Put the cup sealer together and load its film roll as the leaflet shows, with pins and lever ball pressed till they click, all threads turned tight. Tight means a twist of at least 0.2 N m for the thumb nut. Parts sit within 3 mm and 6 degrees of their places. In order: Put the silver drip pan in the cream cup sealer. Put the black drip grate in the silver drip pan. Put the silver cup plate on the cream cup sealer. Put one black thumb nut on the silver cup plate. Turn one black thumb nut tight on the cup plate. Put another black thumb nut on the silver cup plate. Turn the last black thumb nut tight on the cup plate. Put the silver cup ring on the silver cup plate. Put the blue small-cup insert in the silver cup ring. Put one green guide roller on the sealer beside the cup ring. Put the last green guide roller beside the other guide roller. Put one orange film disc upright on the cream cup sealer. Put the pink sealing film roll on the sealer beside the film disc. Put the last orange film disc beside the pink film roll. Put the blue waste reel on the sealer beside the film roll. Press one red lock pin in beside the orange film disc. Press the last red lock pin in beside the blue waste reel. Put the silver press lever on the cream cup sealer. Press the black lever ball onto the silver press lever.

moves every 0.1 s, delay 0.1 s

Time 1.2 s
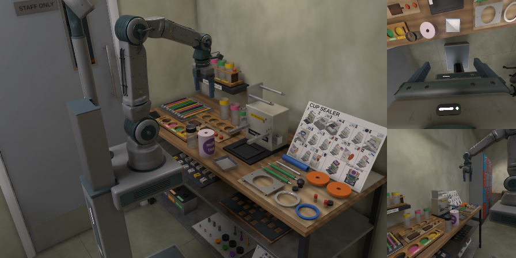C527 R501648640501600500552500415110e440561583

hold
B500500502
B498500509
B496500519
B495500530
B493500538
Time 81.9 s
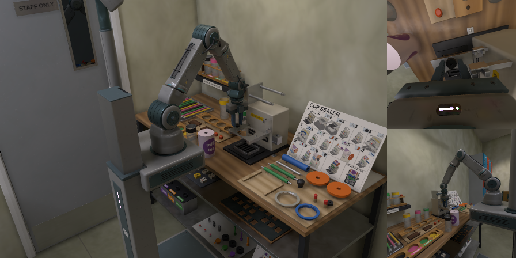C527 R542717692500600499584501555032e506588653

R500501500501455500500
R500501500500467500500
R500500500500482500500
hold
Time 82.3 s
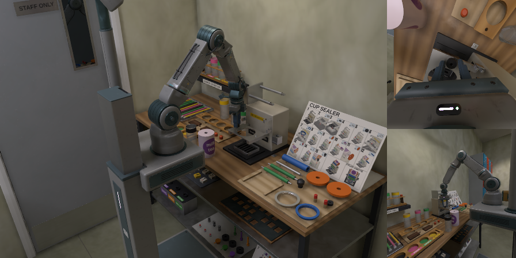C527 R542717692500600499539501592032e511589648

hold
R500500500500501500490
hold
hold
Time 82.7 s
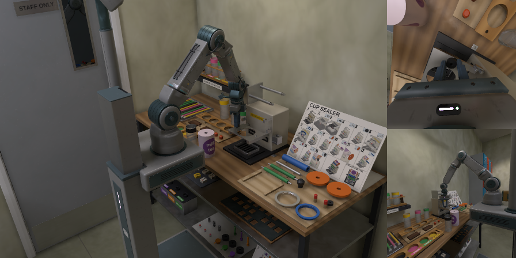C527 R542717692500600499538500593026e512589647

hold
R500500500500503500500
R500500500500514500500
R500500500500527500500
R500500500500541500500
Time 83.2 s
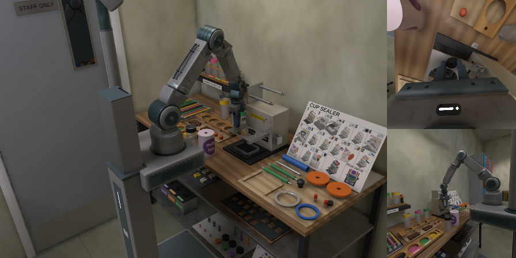C527 R542717692500600499550500587026e511589648

R500500500500551499500
R500500500499556499500
R500500500499556499500
R500499500500556499500e483500517
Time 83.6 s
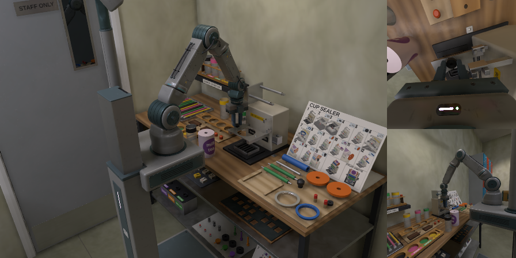C527 R542717692500600499595500531026e506588653

R500499500500556499500
R500499500500557499500
R500499500500557499500
R500499500500556499500
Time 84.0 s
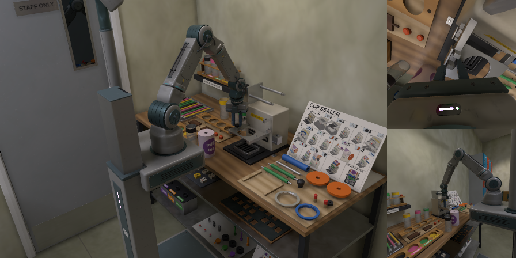C527 R542717692499600500588500452026e500589660

R500499500500556499500
R500499500500556499500
R500499501500557499500
R500499501500557500500e483507518
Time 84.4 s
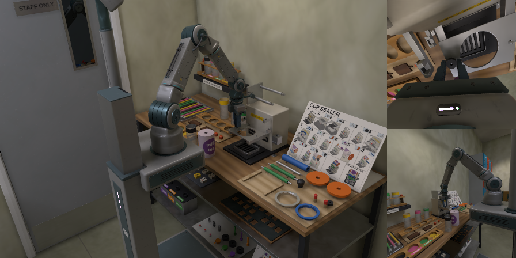C527 R542717692500600500526500403026e494590665

R501498500500556500500
R501498500500556499500
R501498500500556499500
R501498500500557499500
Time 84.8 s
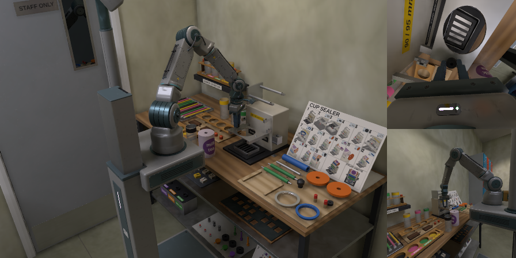C527 R542717692500600500447500415026e487593672

R501498501500557499500
R501498501500556499500
R501498501500554499500
R501498501500545499500e485511514
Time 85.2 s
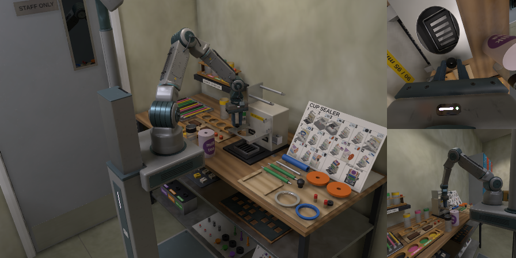C527 R542717692500600500402500480026e481597679

R501498501500534499500
R501498500500518499500
hold
hold
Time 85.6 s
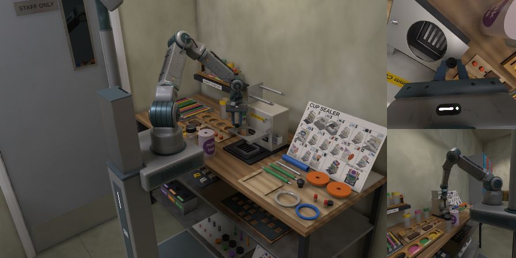C527 R542717692500600500402500521026e477601683

R501498500500500500510
R501498500500500500506
R500499500
hold
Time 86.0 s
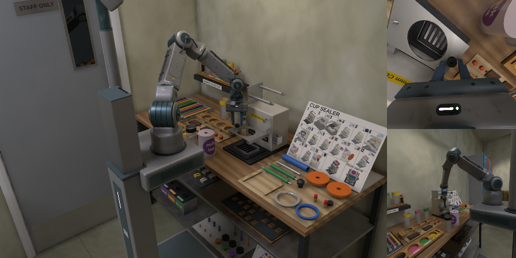C527 R542716692500600500402500522032e476601683

R500501499500497500500
R500500499500486500500
R500500499500472500500
R499500500500458501500
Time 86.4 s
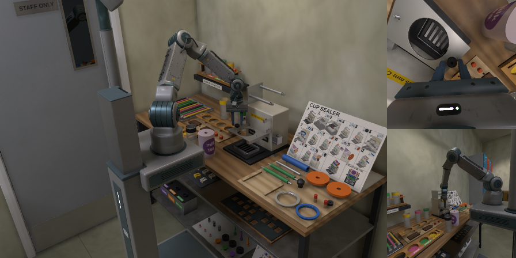C527 R542717692500600500400500508032e477600682

R500500500500449501500
R500500500500445501500
R500500499500444500500
R500500500500443500500e513491486
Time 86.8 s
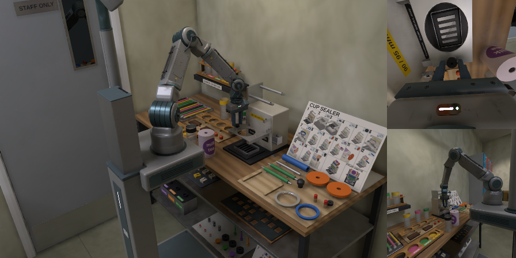C527 R542717692500600500420500440032e483595677

R500500500500443501500
R500500500500443501500
R500500499500444501500
R499500499500444501500
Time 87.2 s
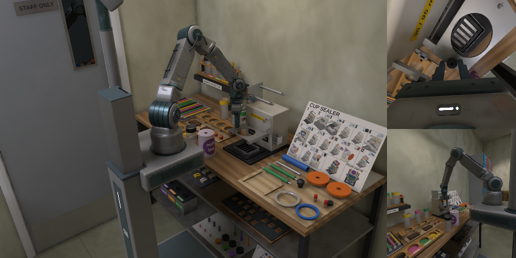C527 R542717692500600500490500400032e489592670

R500500500500444501500
R500500500500443500500
R500500500500443500500
R500500500500444501500e512497487
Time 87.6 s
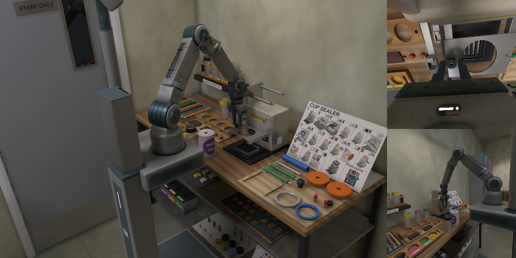C527 R542717692500600500566500425032e496589664

R500500500500444501500
R500500500500444501500
R500500499500444501500
R500500499500444501500
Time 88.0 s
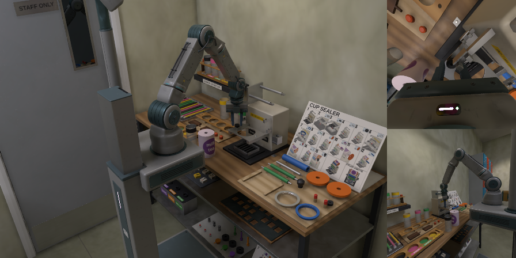C527 R542717692500600499600500496032e501588658

R500500500500443500500
R499500500500443500500
R499500500500446501500
R500500500500455501500
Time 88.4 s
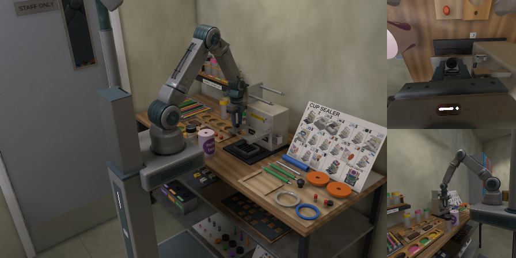C527 R542717692500600499571500570032e508588651

R501500500501467501500
R500500500500482500500
R500500500500494500500
hold
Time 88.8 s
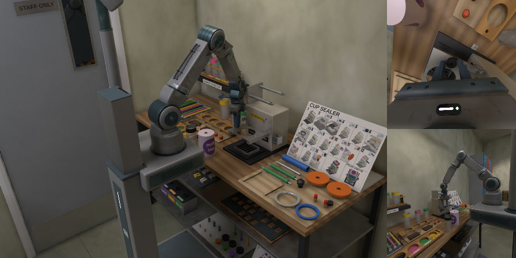C527 R542717692500600499537501593032e512589647

R500500500500501500491
hold
hold
hold
